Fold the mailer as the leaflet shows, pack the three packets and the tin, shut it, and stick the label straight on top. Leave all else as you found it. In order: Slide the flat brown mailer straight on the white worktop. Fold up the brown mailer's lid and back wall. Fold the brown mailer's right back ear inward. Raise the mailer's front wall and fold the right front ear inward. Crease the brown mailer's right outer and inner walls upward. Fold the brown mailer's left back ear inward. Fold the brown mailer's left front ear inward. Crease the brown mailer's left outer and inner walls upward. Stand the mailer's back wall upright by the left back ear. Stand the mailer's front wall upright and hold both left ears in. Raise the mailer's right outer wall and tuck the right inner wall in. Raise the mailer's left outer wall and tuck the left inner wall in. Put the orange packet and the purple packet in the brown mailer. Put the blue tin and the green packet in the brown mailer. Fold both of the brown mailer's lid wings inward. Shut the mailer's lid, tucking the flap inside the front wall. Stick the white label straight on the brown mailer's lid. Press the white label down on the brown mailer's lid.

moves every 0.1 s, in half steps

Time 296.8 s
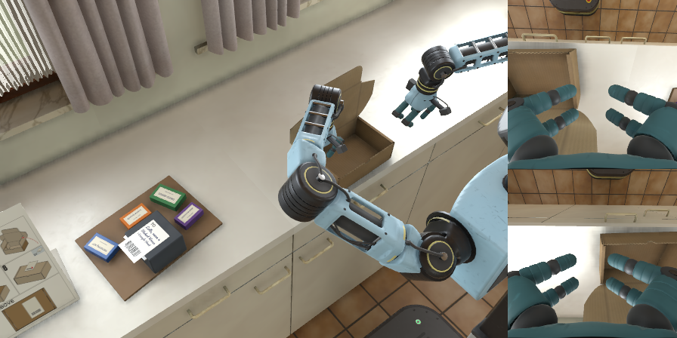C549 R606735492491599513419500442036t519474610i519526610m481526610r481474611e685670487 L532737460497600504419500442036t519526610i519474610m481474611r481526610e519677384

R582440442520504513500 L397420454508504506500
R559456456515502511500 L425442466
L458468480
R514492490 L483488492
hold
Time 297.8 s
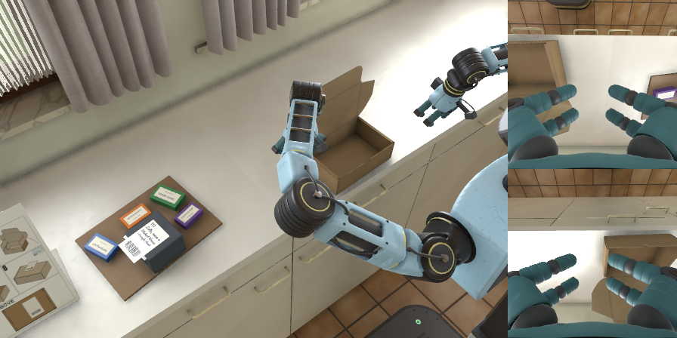C549 R615728486485597522418500443036t519474610i519526610m481526610r481474611e699670483 L520728455495600507418500443036t519526611i519474610m481474611r481526610e517676375

R503498495
hold
L503498497
hold
hold
hold
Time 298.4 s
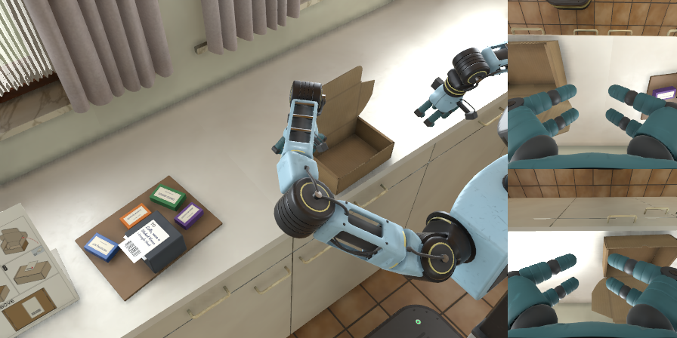C549 R615728486485597521418500443036t519474610i519526610m481526610r481474611e699670483 L520728455495600507418500443036t519526611i519474610m481474611r481526610e517676374

Lt500501502i500499502m500499502r500501502
Lt500508510i500492510m500492510r500508510
Lt500521517i500478518m500478518r500522518
Lt500533518i500471519m500471519r500529519
Lt500528511i500469512m500469512r500531512
Li500481505m500481505r500519505
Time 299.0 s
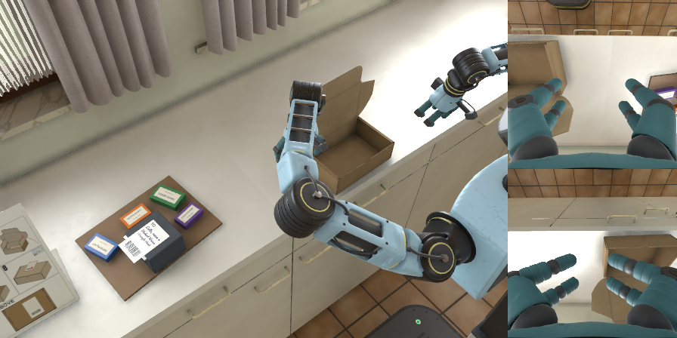C549 R615728486485597521418500443036t519474610i519526610m481526610r481474611e699670483 L520728455495600507418500443096t519558631i519446631m481446631r481554631e517676374

Lt500508500i500488500m500488500r500513500
hold
Lr500503500
Rt500499502i500501502m500501502r500499501 Lm500498500r500501500
Rt500492510i500508510m500508510r500492509
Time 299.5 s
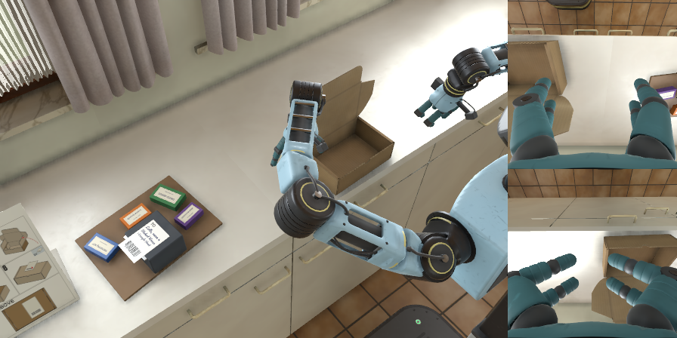C549 R615728486485597521418500443037t519473612i519527611m481527611r481473611e699670483 L520728455495600507418500443112t519566631i519435631m481434631r481566631e517676374

Rt500479518i500522518m500522518r500478518
Rt500467518i500529519m500529519r500471519
Rt500472511i500531512m500531512r500469512
Ri500519505m500519505r500481505
Rt500491500i500513500m500512500r500488500
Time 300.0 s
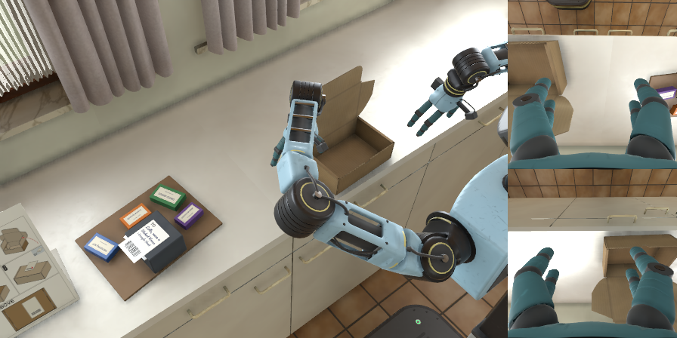C549 R615728486485597521418500443108t519438631i519562631m481562631r481438631e699670483 L520728455495600507418500443112t519566631i519435631m481434631r481566631e517676374

hold
Ri500503500r500497500
Rm500502500 B500501500
B500506500
B500514500
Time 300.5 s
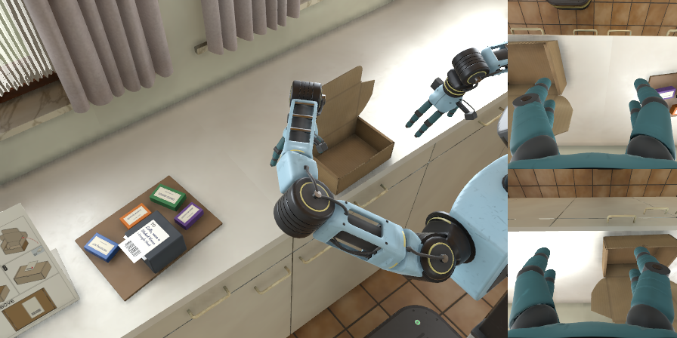C549 R615728485485597521418500443112t519433631i519566631m481566631r481434631e698670482 L519727454495600507418499443112t519566631i519435631m481434631r481566631e516676374

B500523500
B500531500
B500538500
B499545500
B499551501
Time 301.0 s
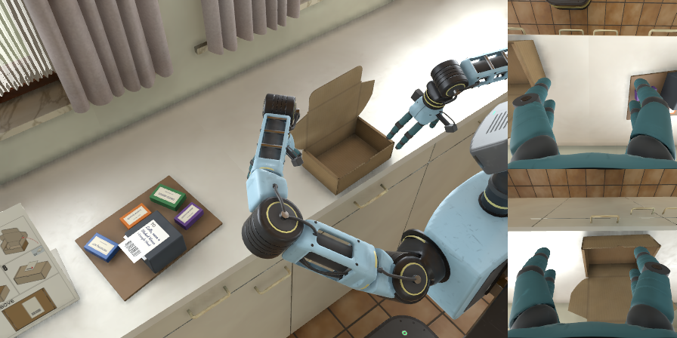C549 R597728473485597521418500443112t519433631i519566631m481566631r481434631e683669472 L502728442495600507418500443112t519566631i519435631m481434631r481566631e501676363

B500556501
B500560500
B499563500
B499565500
B500566500
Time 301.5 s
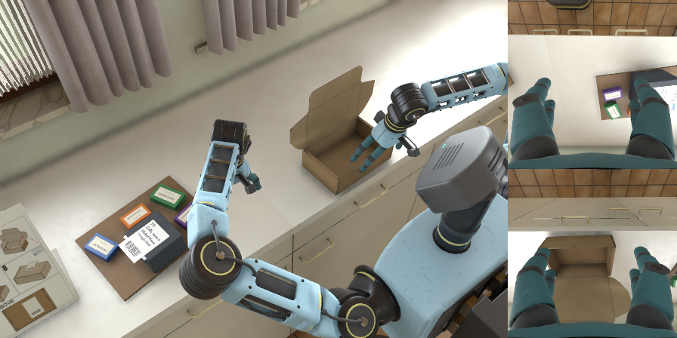C549 R569728454485597521418500443112t519433631i519566631m481566631r481434631e656670453 L474728423495600507418500443112t519566631i519435631m481434631r481566631e474676344

B500566500
B499564501
B499561501
B500558500
B500554500
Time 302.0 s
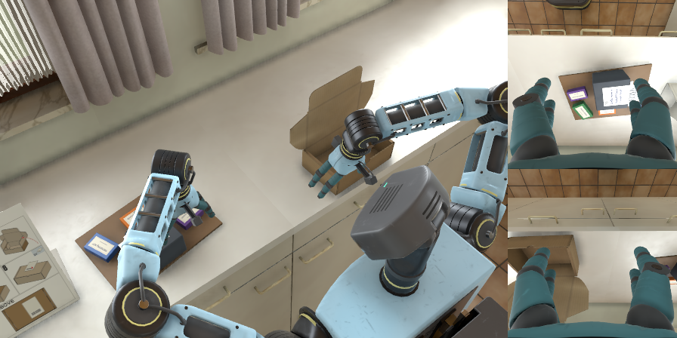C549 R541727434486597522418500443112t519433631i519566631m481566631r481434631e628670433 L445728403495600507418500443112t519566631i519435631m481434631r481566631e445676324

B499548500
B499542500
B500535500
B500528500
B500520500
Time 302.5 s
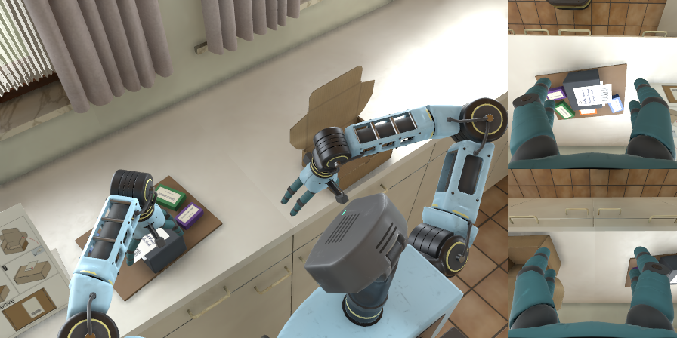C549 R524727422486597522418501443112t519433631i519566631m481566631r481434631e610670420 L429728391495600507418500443112t518566631i519435631m481434631r481566631e427676312

B500511500
B502503500
B509500500
B520500500
B532500500
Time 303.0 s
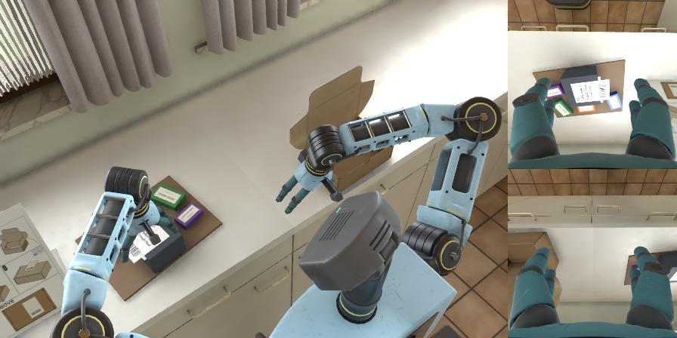C549 R521727426485596522418500443112t519433631i519566631m481566631r481434631e605670422 L426727395494600507418500443112t519566631i519435631m481434631r481566631e423676314

B541500500
B546500499
B548500499
B547501499
B542501499
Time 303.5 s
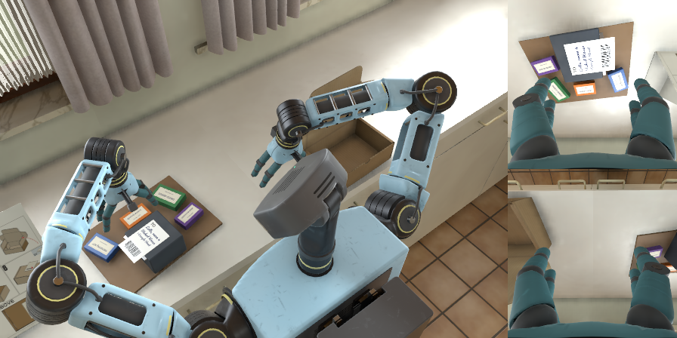C549 R506728448486597521418500443112t519433631i519566631m481566631r481434631e591670442 L410728417495600507418500443112t519566631i519435631m481434631r481566631e409676334

B534500499
B523500500
B511500500
hold
hold
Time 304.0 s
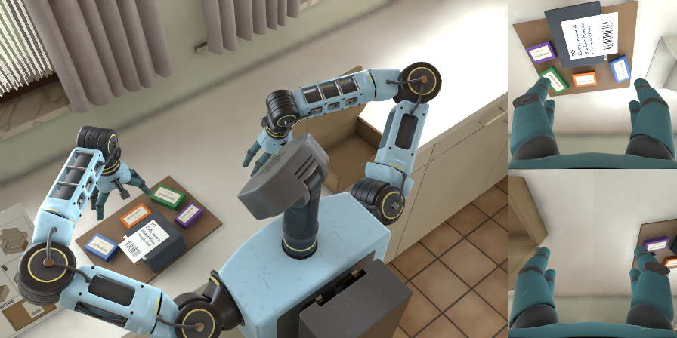C549 R501727454485597521418500443112t519433631i519566631m481566631r481434631e586670451 L406727423495600507418500443112t519566631i519435631m481434631r481566631e402676343

hold
hold
hold
hold
hold
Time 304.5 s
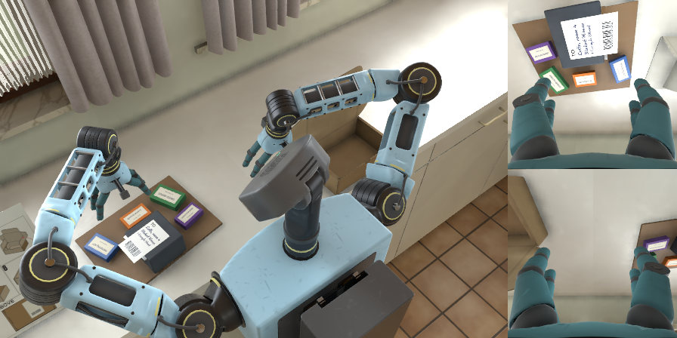C549 R501728455486597521418500443112t519433631i519566631m481566631r481434631e585670451 L406728424495600507418500443112t519566631i519435631m481434631r481566631e403676343

hold
hold
hold
hold
L496514516498540501500t500492500i500509500m500509500r500492500
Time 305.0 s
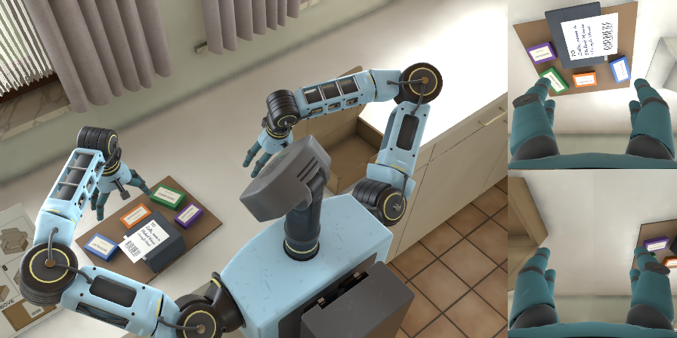C549 R501728454485597521418500443112t519433631i519566631m481566631r481434631e585670451 L406728424495600507417500444112t519566631i519435631m481434631r481566631e403676343

L493528531494578502500t500488500i500512500m500512500r500488500
L491540544492608500500t500489500i500512500r500488500
L488546551492620500500t500489500i500511500m500510500r500489500
L489546552492624500500t500489500i500511500m500510500r500489500
L489548552492626502500t500489500i500511500m500511500r500489500
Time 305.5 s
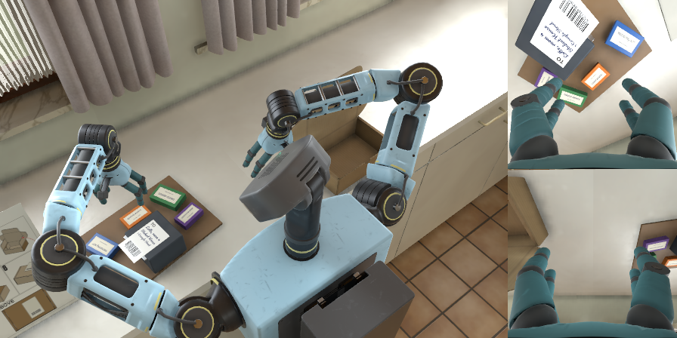C549 R501728454486597522418500443112t519433631i519566631m481566631r481434631e585670451 L403736433500600503401499516079t519547631i519452631m481450632r481549631e403682353

L491546552494626502500t500496500i500504500m500509500r500496500e516530568
L490544548494618502500t500497500i500504500m500503500r500496500e519528565
L494532534496586501500m500503500r500497500
Lt500492500i500512500m500510500r500488500
Lt500499500i500501500m500502500r500498500
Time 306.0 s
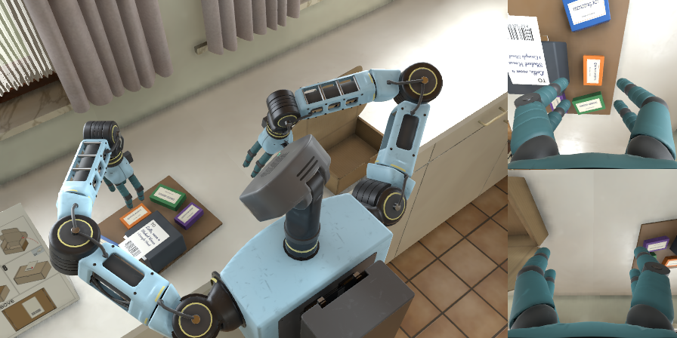C549 R501728454485597521418500443112t519433631i519566631m481566631r481434631e585670451 L402743441500600500430501572063t519540631i519461631m481460632r481539632e405687364

Lt500490499i500515499m500515499r500485499
Lt500503500i500496500m500497500r500504500
hold
Lt500506500i500492500m500493500
hold
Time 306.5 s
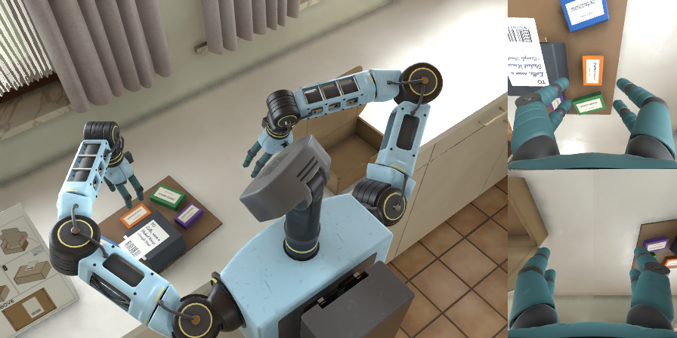C549 R501728454485597521418500443112t519433631i519566631m481566631r481434631e585670451 L402743441500600500431500572066t519542631i519459631m481459632r481541632e405687364

L499516498
L498556499500502500500
L498600499
L498626499
L499628498
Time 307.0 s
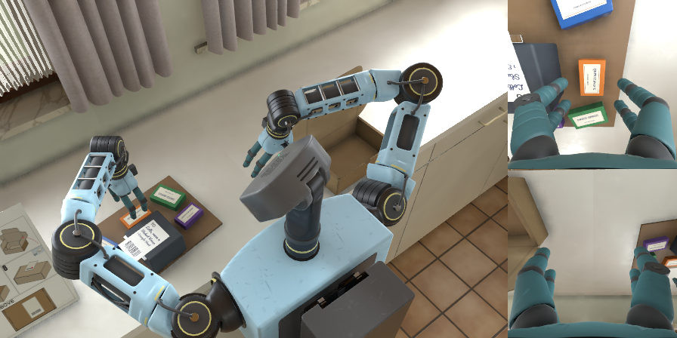C549 R501728454485597521418500443112t519433631i519566631m481566631r481434631e585670451 L401759441500600499431501573068t519542631i519458631m481459632r481542632e404692365

L499610496
L501580496
L501546496
hold
hold
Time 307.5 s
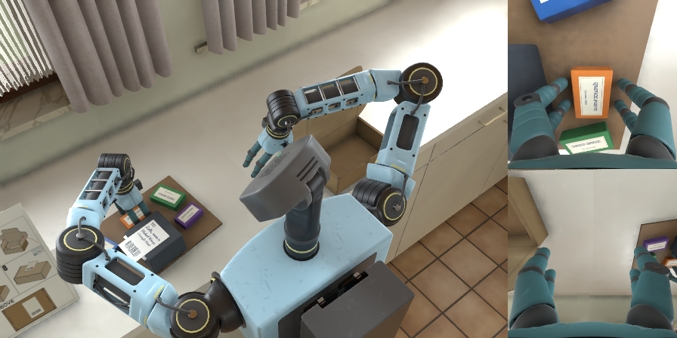C549 R501728454485597521418500443112t519433631i519566631m481566631r481434631e585670451 L401772441500600500431500573068t519542631i519458631m481459632r481542632e404699366

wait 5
L500500500
hold
hold
hold
Lt500496500i500503500m500502500r500497500
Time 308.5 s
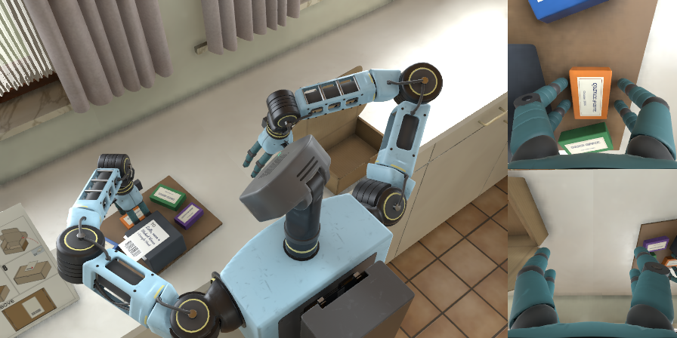C549 R501728454485597521418500443112t519433631i519566631m481566631r481434631e585670451 L401772441500600500431500573068t519542631i519458631m481459632r481542632e404699366

Lt500495500i500505500m500504500r500496500
Lt500495500
Lt500495500i500505500m500504500r500496500
Lt500495500i500505500m500504500r500495500
Lt500495500i500505500m500504500
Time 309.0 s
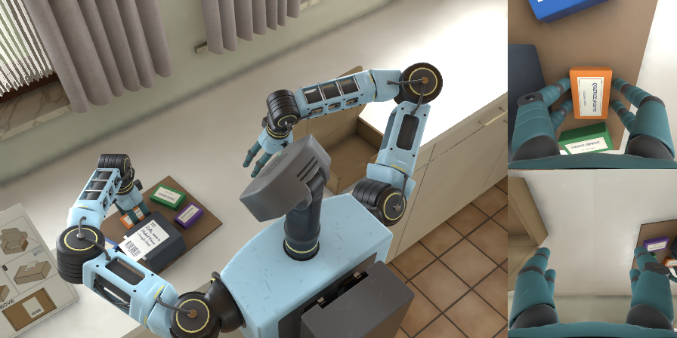C549 R501728454485597521418500443112t519433631i519566631m481566631r481434631e585670451 L401772441500600500431500573054t519534631i519464631m481464632r481536632e404699366

Lt500495500i500505500m500505500r500495500
Lt500495500i500500499m500505500r500495500
Lt500498500i500499500m500505500r500495500
Lt500501500m500500499r500495500
Lt500501500r500498499
Lt500494499i500509499m500509498r500492498
L501498498t500487497i500518496m500519496r500483495
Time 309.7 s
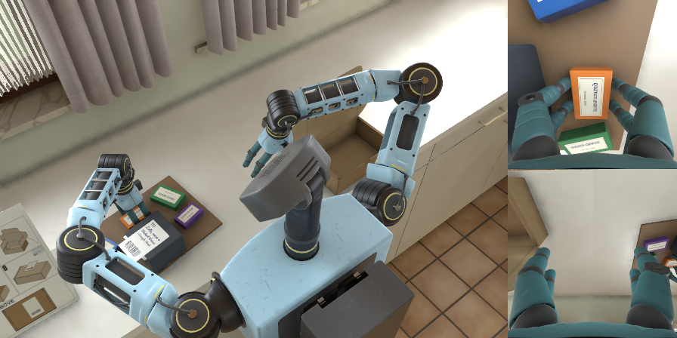C549 R501728454485597521418500443112t519433631i519566631m481566631r481434631e585670451 L401772441500600500431500573050t519531631i519465631m481466631r481531631e404699366

Lt500483496i500525494m500527494r500475493
hold
L501488498
L503474495
L503446495500502500500m500525493
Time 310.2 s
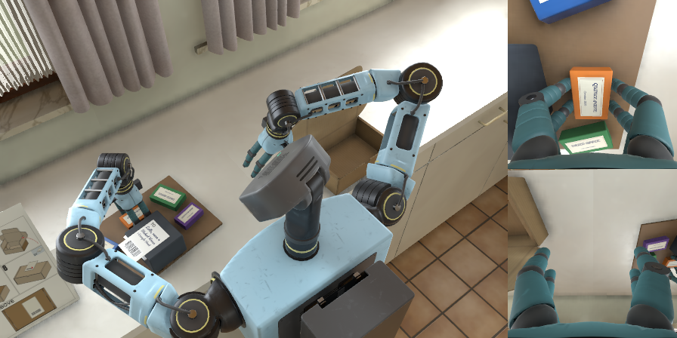C549 R501728454485597521418500443112t519433631i519566631m481566631r481434631e585670451 L401771441500600500431500573046t519529631i519467631m481467631r481530631e404698366

L503416495
L503392497
L504380499e512448497
L502378499
L503380497
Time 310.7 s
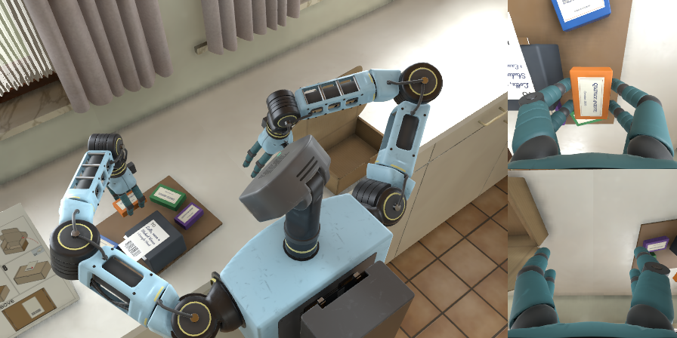C549 R501728454485597521418500443112t519433631i519566631m481566631r481434631e585670451 L401751441500600500432500573046t519529631i519467631m481467631r481530631e405690364

L503408497
L501444498
L501476498
hold
hold
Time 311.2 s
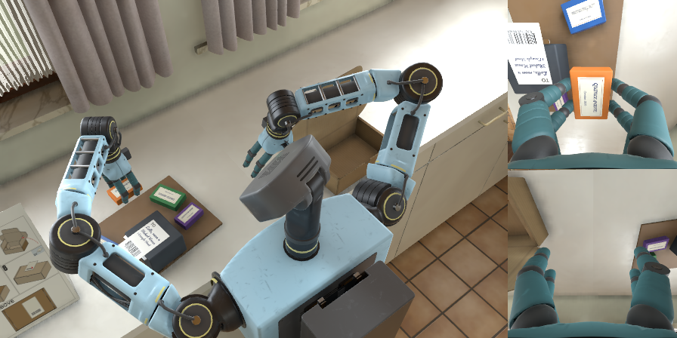C549 R501728454485597521418500443112t519433631i519566631m481566631r481434631e585670451 L401739441500600500432500573046t519529631i519467631m481467631r481530631e406685364

hold
Rt500510500i500491500m500490500r500510500 L530486463501458502500
Rt500512500i500488500m500488500r500512500 L559476431501418502500
Rt500511500m500488500 L581468405500388500500
R496500493t500501500i500497500m500497500r500502500 L590464392502376499500
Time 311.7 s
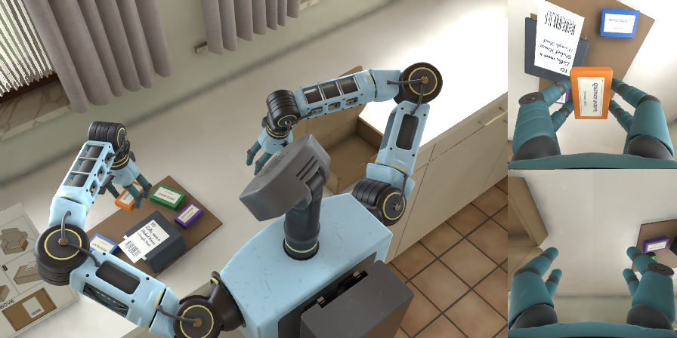C549 R501728454485597521418500443094t519445631i519555632m481555631r481445632e585670451 L410736431499600501408499539046t519529631i519467631m481467631r481530631e403682356

R462508487497496497500t500505501i500491501m500491501r500509501 L593464389499372498500e492462413
R423518481494490493500t500501500i500499500m500499500r500501500 L594464391499370498500
R393526476489486490500t500505500i500494501m500493501r500507501 L592466391499370496500
R379530471489484490500t500500499i500502499m500502499r500499499 L587468397499376496500
R376532468490484492500t500501500i500497500m500496500r500503500 L562476422499410496500
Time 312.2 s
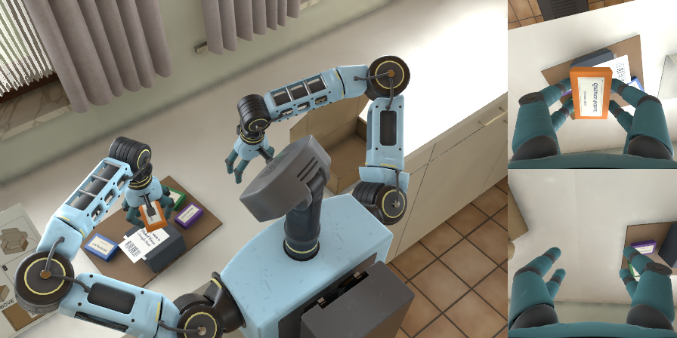C549 R484732451490598515422502437087t519448631i519551632m481551632r481449632e568665453 L428729410499600501412499453046t519529631i519467631m481467631r481530631e403675338

R376532468490484492500t500498500i500502499m500503499r500498499 L537486453497448497500
R376532468488484493500r500498499
R377532470488484493500
R374532469488484493500
R376532468488484493500
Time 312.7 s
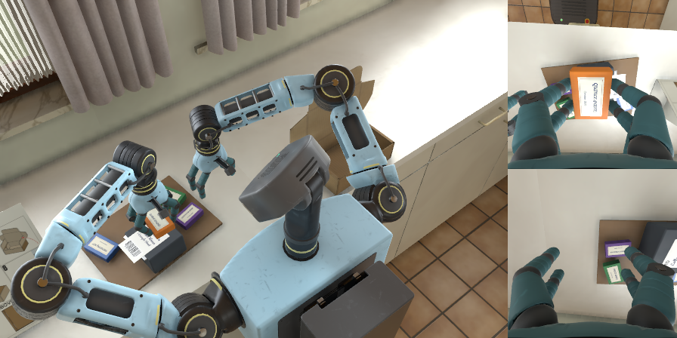C549 R459738445497600506429502429090t519447632i519553631m481553631r481447631e539669452 L431728406500600500420500440046t519529631i519467631m481467631r481530631e403674335

R376530466490484492500
R384530468490484494500
R417522476493488498500
R455512487
hold
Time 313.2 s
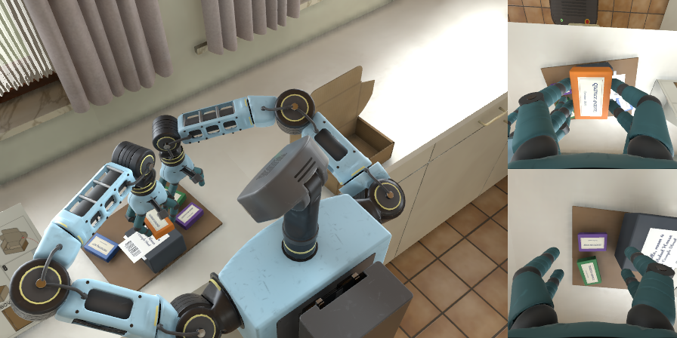C549 R441743440501600500436500423090t519447632i519553631m481553631r481447631e517679445 L430728406500600500420500440046t519529631i519467631m481467631r481530631e403674335

hold
hold
hold
hold
hold
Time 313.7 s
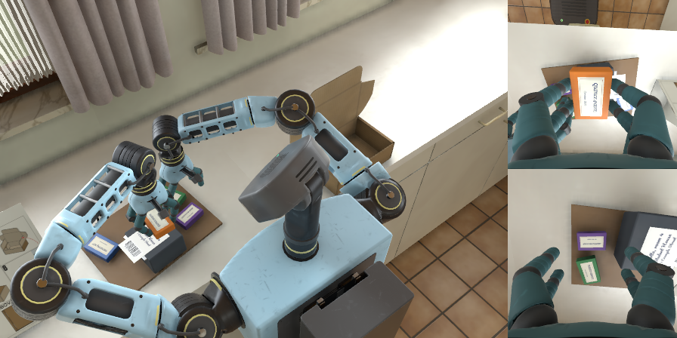C549 R440743440500600500436500423090t519447632i519553631m481553631r481447631e517680444 L431728406500600500420500440046t519529631i519467631m481467631r481530631e403674335

R502500501
hold
hold
hold
hold
R502544501
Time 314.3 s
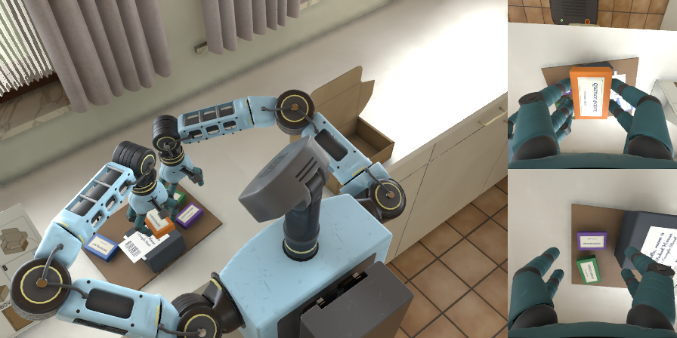C549 R440743440500600500436500423090t519447632i519553631m481553631r481447631e517680444 L431728406500600500420500440046t519529631i519467631m481467631r481530631e403674335

R502588501
R502624501
R502632501
R502616501
R504590499
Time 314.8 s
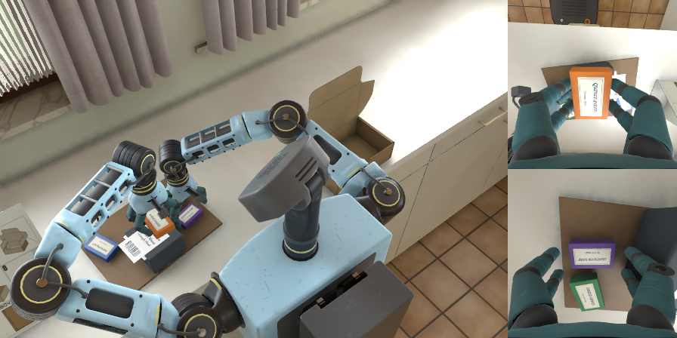C549 R440767441500600500436500423090t519447632i519553631m481553631r481447631e514689446 L431728406500600500420500440046t519529631i519467631m481467631r481530631e403674335

R504556499
hold
hold
hold
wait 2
Rt500503500i500496500m500495500r500505500
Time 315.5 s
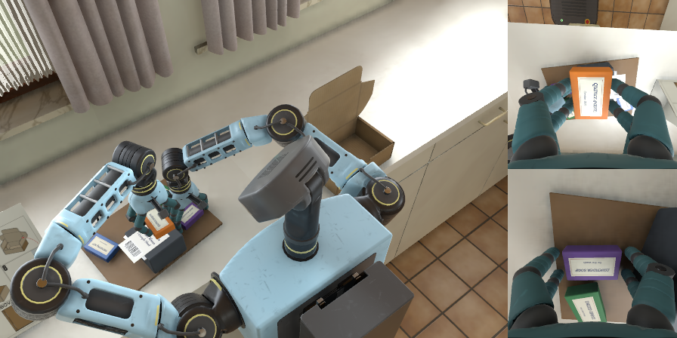C549 R440772441500600500436500423090t519447632i519553631m481553631r481447631e513693446 L431728406500600500420500440046t519529631i519467631m481467631r481530631e403674335

hold
Rt500503500i500496500m500495500r500505500
Rt500503500i500496500m500495500r500505500
Rt500503500i500496500m500495500r500505500
Rt500504500i500496500m500495500r500505500
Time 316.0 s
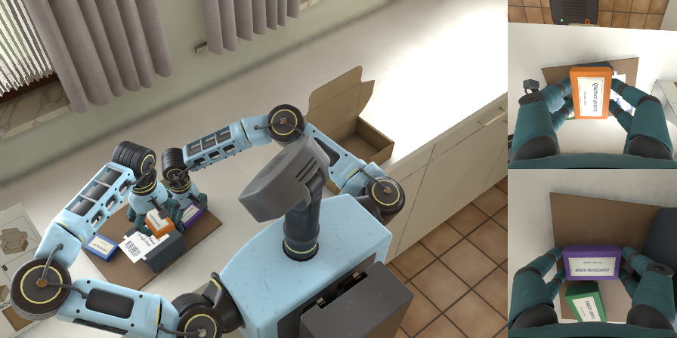C549 R440772441500600500436500423079t519451632i519547631m481545631r481455631e513693446 L431728406500600500420500440046t519529631i519467631m481467631r481530631e403674335

Ri500495500m500495500r500505500
Rt500504500i500495500m500495500r500501500
Rt500504500i500495500m500499500
Ri500501500m500501500
Rt500502500i500495500m500495500r500506500
Rt500508499i500486499m500484499r500516499
Rt500514499i500475497m500474497r500525498
Rt500515499i500474497m500473497r500527497
R504492499
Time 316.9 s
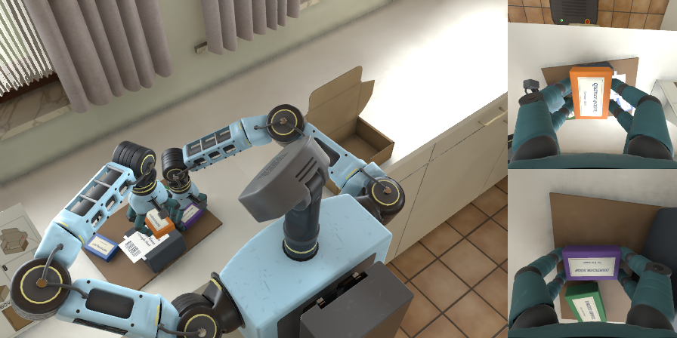C549 R440772441500600500436500423069t519456631i519542631m481542631r481457631e513693446 L431728406500600500420500440046t519529631i519467631m481467631r481530631e403674335

R504482499
R504458499
R504426499
R504400499
R504384499
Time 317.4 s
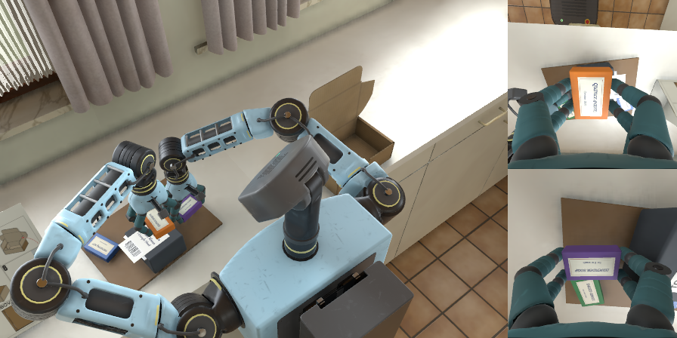C549 R440760441499600500436500423069t519456631i519542631m481542631r481457631e515688446 L431728406500600500420500440046t519529631i519467631m481467631r481530631e403674335

R504378499
R504378499
R504398499
R504434499
hold
